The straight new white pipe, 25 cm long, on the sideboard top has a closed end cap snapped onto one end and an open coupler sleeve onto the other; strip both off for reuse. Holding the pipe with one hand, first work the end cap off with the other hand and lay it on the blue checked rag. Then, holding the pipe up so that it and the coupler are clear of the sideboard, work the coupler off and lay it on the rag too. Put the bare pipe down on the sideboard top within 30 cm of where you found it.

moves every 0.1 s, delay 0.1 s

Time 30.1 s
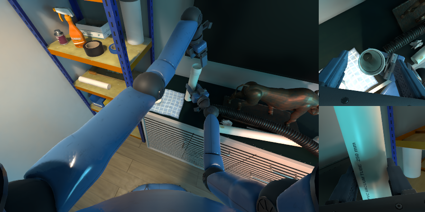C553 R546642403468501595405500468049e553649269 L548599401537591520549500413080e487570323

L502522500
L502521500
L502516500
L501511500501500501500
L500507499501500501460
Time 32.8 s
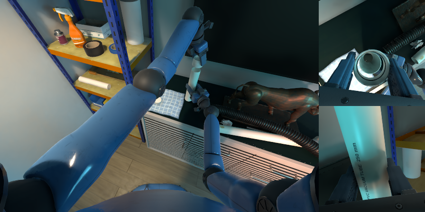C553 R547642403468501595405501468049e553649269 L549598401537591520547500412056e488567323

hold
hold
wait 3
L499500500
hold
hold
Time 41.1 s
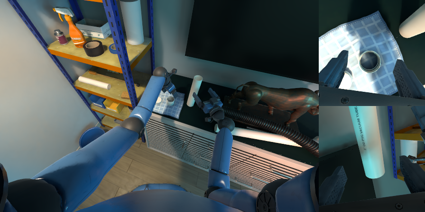C553 R558637382468500595405501468094e552652252 L518660401534590527560501420080e468617312

done
